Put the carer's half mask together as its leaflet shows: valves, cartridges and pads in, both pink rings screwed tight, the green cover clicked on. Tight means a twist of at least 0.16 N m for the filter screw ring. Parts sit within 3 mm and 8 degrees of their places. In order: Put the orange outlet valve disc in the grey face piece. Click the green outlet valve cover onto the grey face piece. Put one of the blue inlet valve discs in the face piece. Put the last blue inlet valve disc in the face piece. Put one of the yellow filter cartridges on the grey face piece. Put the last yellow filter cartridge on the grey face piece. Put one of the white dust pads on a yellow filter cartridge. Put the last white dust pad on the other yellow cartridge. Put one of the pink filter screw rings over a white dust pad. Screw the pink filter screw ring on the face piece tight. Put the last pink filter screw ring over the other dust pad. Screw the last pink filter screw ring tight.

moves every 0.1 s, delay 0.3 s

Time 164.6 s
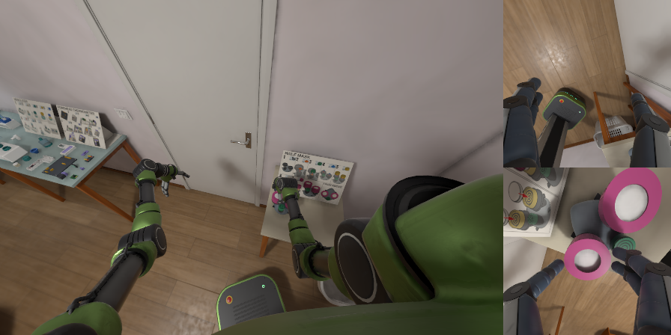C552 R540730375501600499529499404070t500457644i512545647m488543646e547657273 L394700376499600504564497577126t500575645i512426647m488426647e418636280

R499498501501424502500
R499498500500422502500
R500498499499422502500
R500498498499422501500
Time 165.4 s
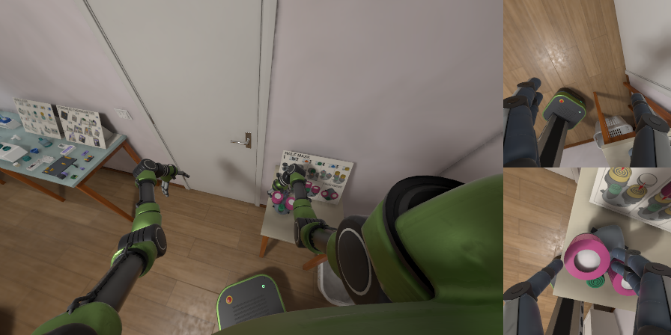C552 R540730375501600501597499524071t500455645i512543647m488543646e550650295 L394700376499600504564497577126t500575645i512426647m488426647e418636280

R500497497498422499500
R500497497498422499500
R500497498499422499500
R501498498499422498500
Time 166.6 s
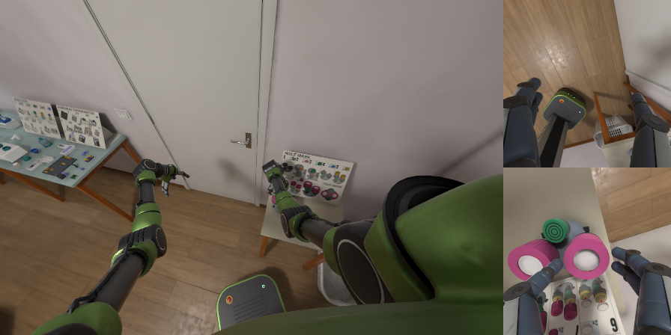C552 R540730375499600500404499529071t500456645i512543647m488543646e540649296 L395701376499600504564497577126t500575645i512426647m488426647e418636280

R500498500501423499500
R500498500502424500500
R500498501502429500500
R501499501503436501500
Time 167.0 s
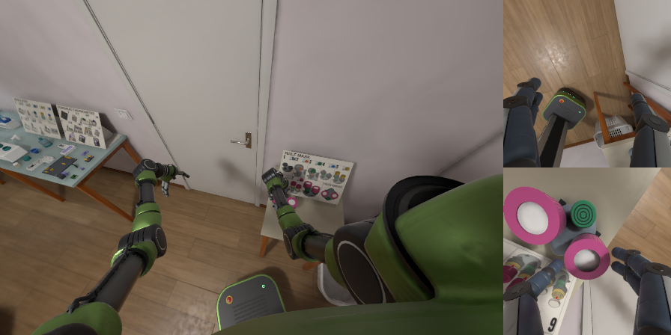C552 R540730375499600498415498448071t500456645i512543647m488543646e543655282 L394700376499600504564497577126t500575645i512426647m488426647e418636280

R501503502503452501500
R501509501
R501510500502487500500
hold
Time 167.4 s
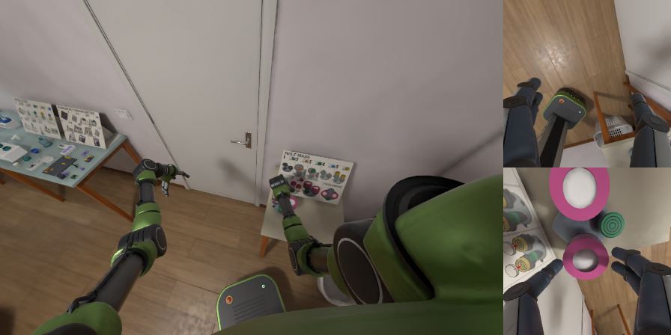C552 R540730375500600497466498406071t500455645i512543647m488543646e545657275 L394700376499600504564497577126t500575645i512426647m488426647e418636281

hold
R500501499
hold
hold
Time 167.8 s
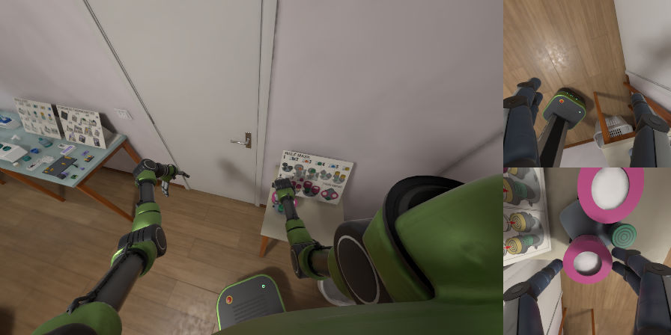C552 R540733375501600500490500400071t500455645i512543647m488543646e546657273 L394701376499600504564497577126t500575645i512426647m488426647e418636280

Rt500502500i500498500m500498500
Rt500505500i500495500m500495500
Rt500505500
Rt500505500i500495500m500495500
Rt500502500i500498500m500498500
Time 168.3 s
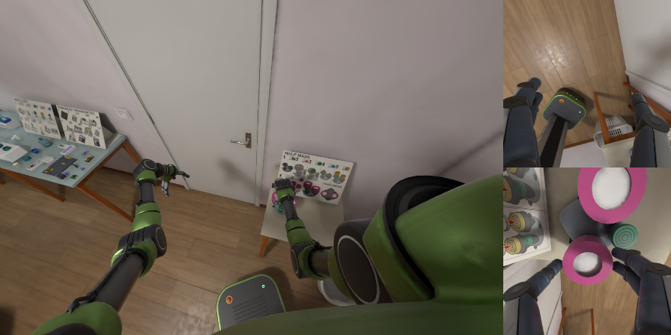C552 R540733375501600500490500400071t500456645i512543647m488543646e546657273 L394700376499600504564497577126t500575645i512426647m488426647e418636281

Rt500516498i500488499m500487499
Rt500530492i500477496m500477496
Rt500537488i500471493m500471494
Rt500535488
R501501499t500535488i500470492m500469493
R502504498i500470493
R502505498501509500500t500534489m500470493
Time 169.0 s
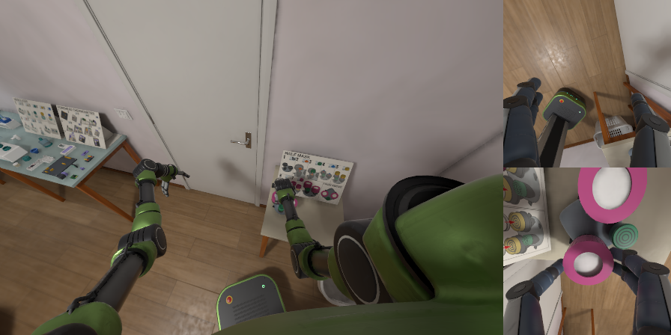C552 R540733375500600500490500400060t500462645i512539647m488540646e546657273 L394701376499600504564497577126t500575645i512426647m488426647e418636280

R502505497501522500500
R502505497500539500500
R502505497500554500500
R502505497501564499500t500534490i500472494m500471494
R501505497501570499500
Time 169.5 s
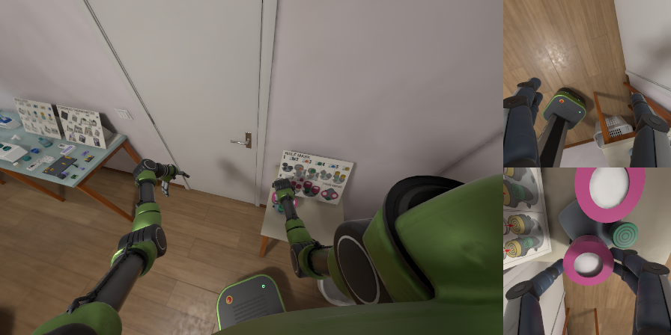C552 R540733376500600500483500401060t500462645i512539646m488539646e546657274 L394701376499600505564497577126t500575645i512426647m488426647e418636281

R501505497501573498500
R501505497501575498500
R501505497500575498500
R501505497500575499500
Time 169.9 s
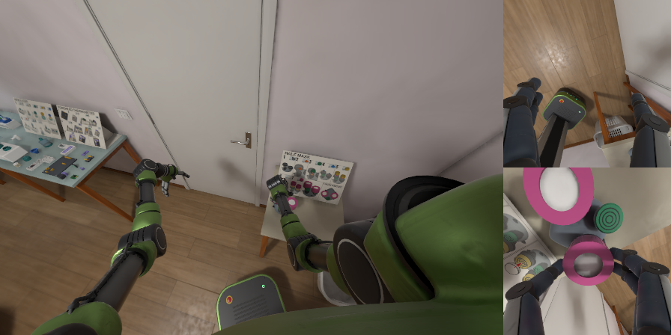C552 R540734375499600500423499436060t500462645i512539646m488539646e542655284 L394701376499600505564497577126t500575645i512426647m488426647e418636281

R501505497499574499500
R501505497499574499500
R501505497499574499500
R501504497499575499500
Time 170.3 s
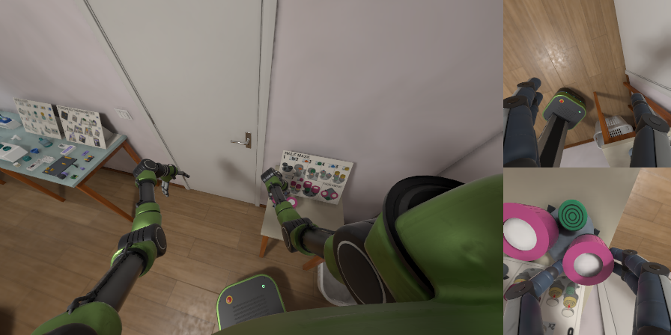C552 R540734376499600501400499500060t500462645i512539646m488539646e540651295 L394700377499600505564497577126t500575645i512426647m488426647e418636281

R501504497499575500500
R501505497499575500500
R501505497499574500500
R501505497499574501500
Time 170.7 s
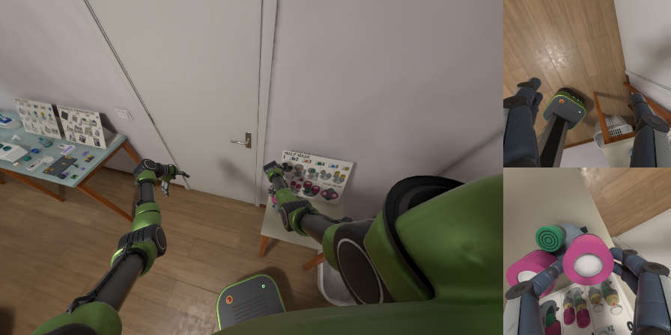C552 R540734375500600502430499571060t500462645i512539646m488539646e540643309 L394700377499600505564497577126t500575645i512426647m488426647e418636281

R501505497499574501500
R501505498500575501500
R501505498500575501500
R501505497500575501500
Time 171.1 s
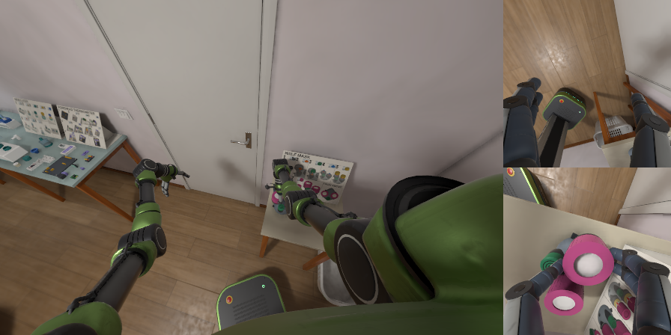C552 R540734375501600501511499599060t500462645i512539646m488539646e546639314 L395700376499600505564497577126t500575645i512426647m488426647e418636281

R501505497500575501500
R501505497500575501500
R501505497500575501500
R501505497500575501500
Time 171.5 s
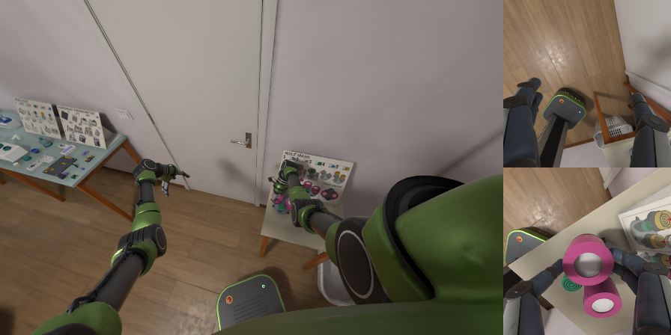C552 R540734375501600501572498569060t500462645i512539646m488539646e549644307 L394700376499600505564497577126t500575645i512426647m488426647e418636281

R501505497501575501500
R501505497501575501500
R501505497501574501500
R501505497501571500500
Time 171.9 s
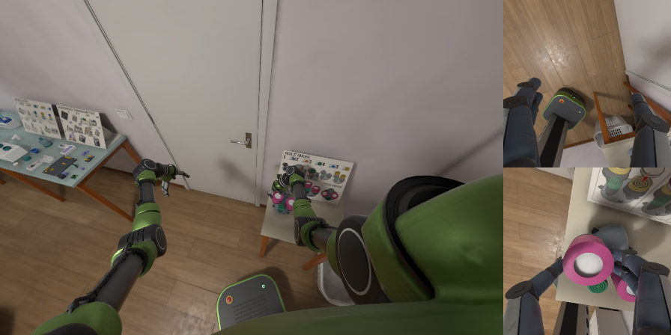C552 R540734375501600500600499497060t500462645i512539646m488539646e551651293 L395700376499600505564497577126t500575645i512426647m488426647e418636281

R501505497501566500500
R500505497502558500500
R500504498502546500500
R499502498502529500500
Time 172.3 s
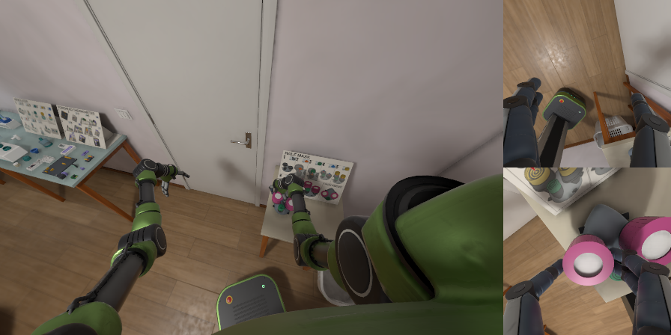C552 R540734376501600499569499427060t500462645i512539646m488539646e549656280 L394700376499600505564497577126t500575645i512426647m488426647e418636281

R499501498501515500500
hold
hold
hold
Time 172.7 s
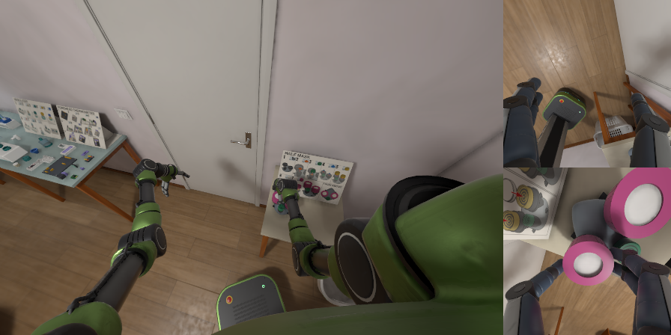C552 R540734376501600500522500402060t500462645i512539646m488539646e547657275 L394700376499600505564497577126t500575645i512426647m488426647e418636281

R499501498
hold
hold
hold
Rt500519496i500484498m500484498
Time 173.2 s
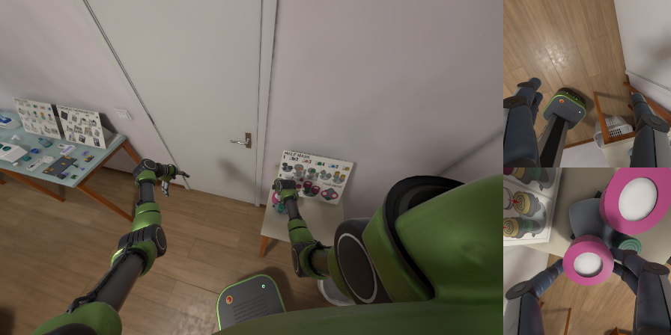C552 R540734375501600500516500401060t500462645i512539646m488539646e547657274 L394700376499600504564497577126t500575645i512426647m488426647e418636281

Rt500502500i500498500m500498500
Rt500499500i500501500m500501500
R500500499t500498500i500502500m500502500
R500493499t500497500i500503500m500503500
R501487499500497500500t500497500i500503500m500503500
R501486499500484500500t500497500i500503500m500503500
R501490498500467500500i500501500m500501500
R500495498499450500500
R500498499500439501500t500499501
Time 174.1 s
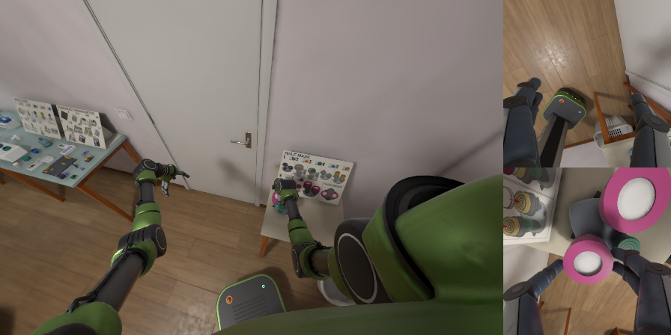C552 R540733375501600500517500401068t500458645i512542647m488543646e547657273 L394700376499600504564497577126t500575645i512426647m488426647e418636280

R499499501500431501500
R499499501500426502500
R499498501500424502500
R499498500500423502500
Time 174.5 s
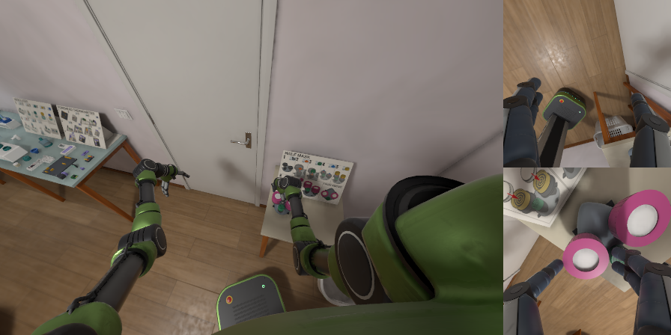C552 R540731375502600499556498417071t500456645i512544647m488544646e548657276 L394700376499600505564497577126t500575645i512426647m488426647e418636281

R499498499500422502500
R500498499499422501500
R500498498498422501500
R500497498498422500500
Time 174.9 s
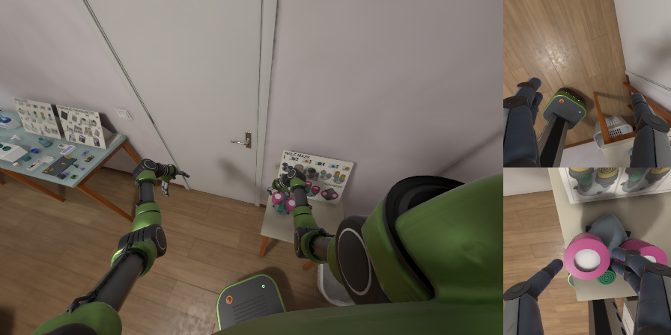C552 R540731375502600500598498482072t500455646i512544647m488544646e550653287 L394700376499600504564497577126t500575645i512426647m488426647e418636280

R500497498498422500500
R500497498498422500500
R500498497498422499500
R500498497498422499500
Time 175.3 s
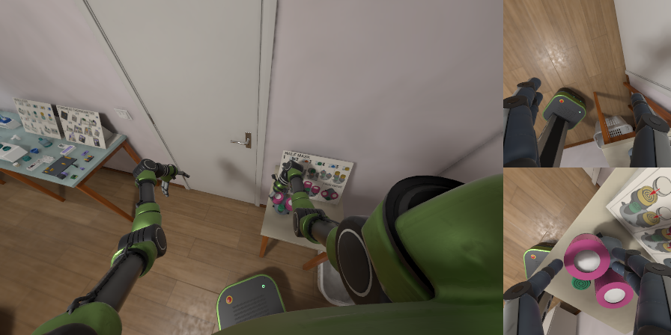C552 R540731375501600501579499561072t500455646i512544647m488544646e550647303 L394700376499600504564497577126t500575645i512426647m488426647e418636280

R501498497499422498500
R501498498499422498500
R502498498499422498500
R502499498499421498500
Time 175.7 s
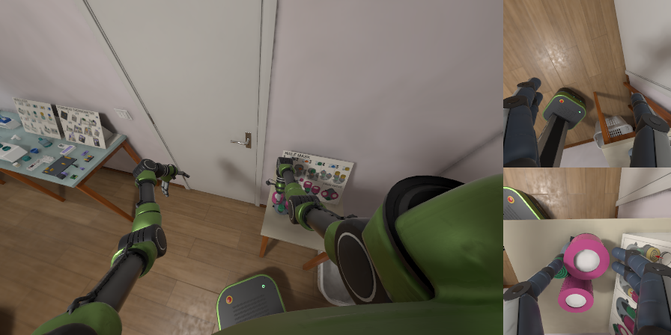C552 R540731375499600501508499600072t500455646i512544647m488544646e545641311 L394700376499600504564497577126t500575645i512426647m488426647e418636280

R502499498499421498500
R501499499500421498500
R501498499500422498500
R501498499501422499500
